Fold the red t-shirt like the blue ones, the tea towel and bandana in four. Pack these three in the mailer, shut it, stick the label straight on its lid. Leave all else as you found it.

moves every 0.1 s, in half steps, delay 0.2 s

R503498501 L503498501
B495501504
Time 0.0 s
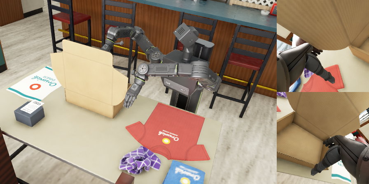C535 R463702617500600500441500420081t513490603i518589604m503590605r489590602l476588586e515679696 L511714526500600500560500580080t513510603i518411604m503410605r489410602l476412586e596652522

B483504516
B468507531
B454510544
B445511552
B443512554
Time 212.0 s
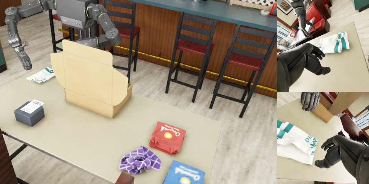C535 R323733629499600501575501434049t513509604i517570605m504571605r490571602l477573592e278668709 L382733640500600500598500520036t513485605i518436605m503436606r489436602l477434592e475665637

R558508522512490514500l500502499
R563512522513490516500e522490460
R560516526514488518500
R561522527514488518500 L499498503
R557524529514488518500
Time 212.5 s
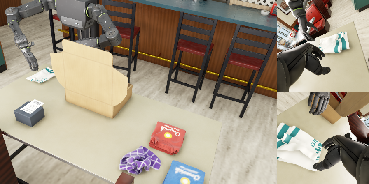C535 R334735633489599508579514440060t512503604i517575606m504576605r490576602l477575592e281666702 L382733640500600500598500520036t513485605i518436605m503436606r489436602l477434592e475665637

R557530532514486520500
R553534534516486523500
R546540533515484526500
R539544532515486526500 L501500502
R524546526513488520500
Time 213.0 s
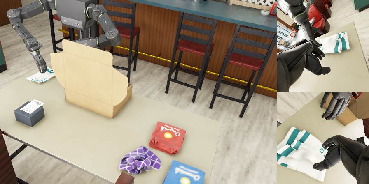C535 R344741639475596516581529449060t512503604i517575606m504576605r490576602l477574592e287667695 L382733640500600500598500520036t513485605i518436605m503436606r489436602l477434592e475665637

R511544521508492516500
R499534516
R493524513502498504500
hold
hold
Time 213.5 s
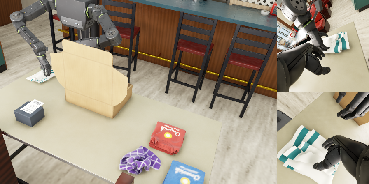C535 R347749643463591520579542456060t512503604i517575606m504576605r490576602l477574592e294670689 L382733640500600500598500520036t513485605i518436605m503436606r489436602l477434592e475665637

hold
hold
R496500505
R490500507
R480500510
R473498514e482490514
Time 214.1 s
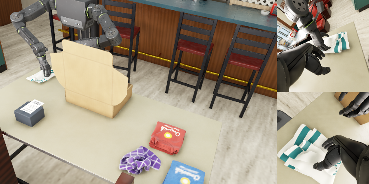C535 R346750644463591520580542457060t512503604i517575606m504576605r490576602l477574592e293671690 L382733640500600500598500520036t513485605i518436605m503436606r489436602l477434592e475665637

R470498515
R468498516
R468498516
R468498516
R468498516
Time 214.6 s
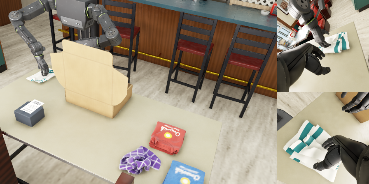C535 R341750646463591520580542457060t512503604i517575606m504576605r490576602l477574592e289669693 L382733640500600500598500520036t513485605i518436605m503436606r489436602l477434592e475665637

R468500516
R467500515
R469500514
R470498515
R470498515
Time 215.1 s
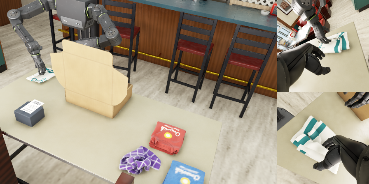C535 R335750649463591520580542457060t512503604i517575606m504576605r490576602l477574592e286669697 L382733640500600500598500520036t513485605i518436605m503436606r489436602l477434592e475665637

R468498516
R468498516
R473500514
R479500511
hold
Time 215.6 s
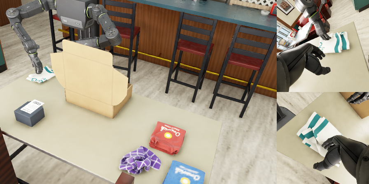C535 R328750652463591520580542457060t512503604i517575606m504576605r490576602l477574592e282668701 L382733640500600500598500520036t513485605i518436605m503436606r489436602l477434592e475665637

hold
R499498503
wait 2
R499498507
R497498515
R492500529
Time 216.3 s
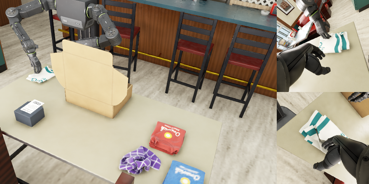C535 R326750652463591520580542457060t512503604i517575606m504576605r490576602l477574592e281668703 L382733640500600500598500520036t513485605i518436605m503436606r489436602l477434592e475665637

R489500539
R484500548e480492531
R483498551e477488534
R479498551
R477496548
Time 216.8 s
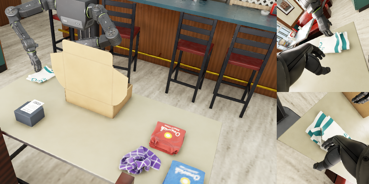C535 R324750658463591520580542457060t512503604i517575606m504576605r490576602l477574592e278667707 L382733640500600500598500520036t513485605i518436605m503436606r489436602l477434592e475665637

R473488539497504495500
R470476524495508489500
R471464510490514485500
R476456501489516483500
R480452492489520483500
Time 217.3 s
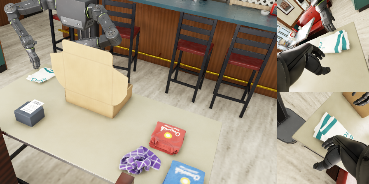C535 R319748666466592519580539454060t512503604i517575606m504576605r490576602l477574592e273664716 L382733640500600500598500520036t513485605i518436605m503436606r489436602l477434592e475665637

R486450485487522484500
R490452476488526486500
R492456471488526486500
R496460466489526488500
R497462463489524488500
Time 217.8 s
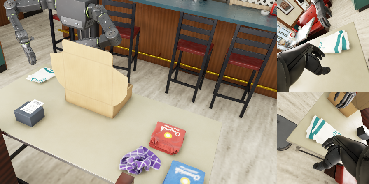C535 R316738662480597515575525438060t512503604i517575606m504576605r490576602l477574592e269660726 L382733640500600500598500520036t513485605i518436605m503436606r489436602l477434592e475665637

R501466462489524488500
R504468460487522488500
R508474458488522490500
R510476457489520492500
R509482464492516493500e505496479
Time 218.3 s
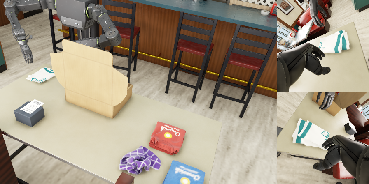C535 R316732655490599511566515426060t512503604i517575606m504576605r490576602l477574592e269660727 L382733640500600500598500520036t513485605i518436605m503436606r489436602l477434592e475665637

R507488474495510496500
R504492487496506497500
hold
hold
hold
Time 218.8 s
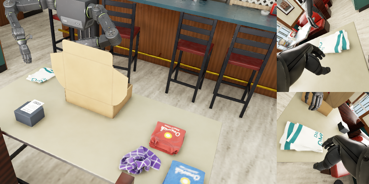C535 R317729649494600507560509420060t512503604i517575606m504576605r490576602l477574592e269659724 L382733640500600500598500520036t513485605i518436605m503436606r489436602l477434592e475665637

R504492507499502498500t500503500i500499500m500497500r500498500l499499500 L501492502t500499500i500501500m500501500r500501500l500501500
R505484513t500505500i500496500m500495500r500495500l499496500 L501482502500498500500
R508466525495506496500t500505500l499497500 L500464500500496500500
R511448539493508495500t500505500i500496500m500495500r500495500l500500499 L500446500500494500500i500501500
R515432551490512494500t500504500i500496500l500502498 L500426500501492502500
R517420559489512492500i500499500m500499500l500502498 L500410500500492500500
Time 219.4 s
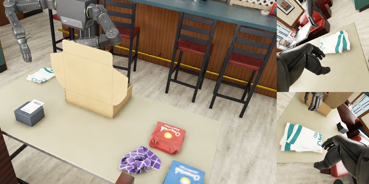C535 R318727650496600506559508419053t513507604i517572606m504572605r490572602l477569593e269658726 L382731640501600500598500521034t513484605i518437605m503437606r489437602l477435592e476664637

R518414562491510496500t500510500i500496500m500498500r500499500 L503402501500492500500e512448496
R518412562t500501500i500499500m500499500 L506398499500494500500
R517416556499502498500t500508500i500495500m500497500 L510404497500494500500
R516424550t500496500i501500500m499500500 L513412495
R513442538 L512432496500496500500
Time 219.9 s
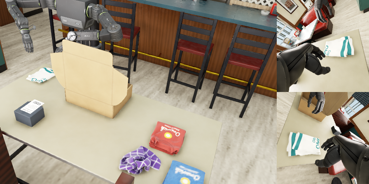C535 R321712661499600500553500415041t513514605i517568606m504568605r490569602l477570592e266653740 L382714639500600500597500526034t513484605i518438605m503437606r489437602l477435592e478656637

R509460527i500502500m500501500 L511452499
R505478515
L503488501
hold
hold
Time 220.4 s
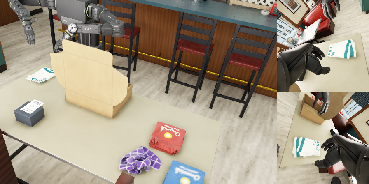C535 R323701668500600500552500415044t513511605i518568606m503568605r490569602l477570591e266650747 L384701639500600500596500528034t513484605i518438605m503437606r489437602l477435592e481649638

hold
hold
B500504500
B500512500
B500522500
B500531500
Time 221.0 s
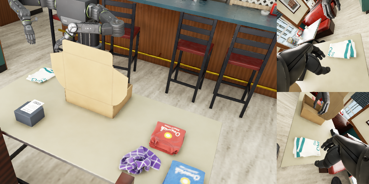C535 R323701668500600500553500415045t512511605i517568606m504568605r490569602l477570591e266650747 L384701638500600500596500528034t513484605i518438605m503437606r489437602l477435592e481649638

B500540499
B500547499
B500554499
B500560500
B500565499
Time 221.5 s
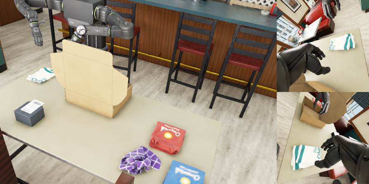C535 R341701661500600500552500415045t512511605i517568606m504568605r490569602l477570591e282650741 L402701631500600500596500528034t513484605i518438605m503437606r489437602l477435592e497649632

B500568499
B500571499
B500572500
B500573500
B500571499
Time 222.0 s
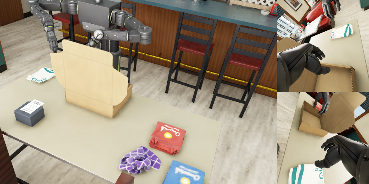C535 R376701646500600500552500415045t512511605i517568606m504568605r490569602l477570591e319650726 L436701616500600500596500528034t513484605i518438605m503437606r489437602l477435592e533649616

B500569499
B500565499
B500561500
B500555499
B500548499
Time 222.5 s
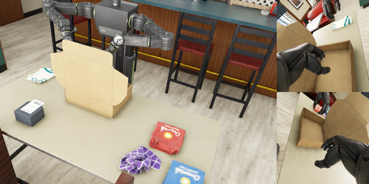C535 R405700634500600500552500415045t512511605i517568606m504568605r490569602l477570591e345650715 L465701604500600500596500528034t513484605i518438605m503437606r489437602l477435592e559649604

B500541499
B500532500
B500523500
B500514500
B501507500
